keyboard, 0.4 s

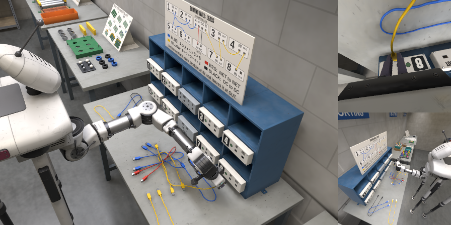R 239 1090 850, 43 87 24, -49 0 87, 14. Base. Camera 1173, 0 62 78, 100 0 0

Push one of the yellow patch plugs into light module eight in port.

> d3 f1 w2 x14
